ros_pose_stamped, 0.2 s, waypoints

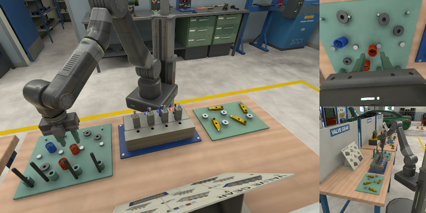R 610 -52 69, 0 0 -100, -66 75 0, 41. Base. Camera 819 437 561, -70 -34 -63, -43 90 -1
pose: {position: {x: 0.6103, y: -0.0518, z: 0.0694}, orientation: {x: -0.352, y: 0.936, z: 0.001, w: 0.001}}
gripper: {position: 0.0409}
base: {forward: 0.0000, left: 0.0000, turn_left: 0.000}

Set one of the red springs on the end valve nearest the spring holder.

pose: {position: {x: 0.6101, y: -0.0518, z: 0.0451}, orientation: {x: -0.352, y: 0.936, z: 0.002, w: 0.000}}
base: {forward: 0.0000, left: -0.0001, turn_left: 0.000}
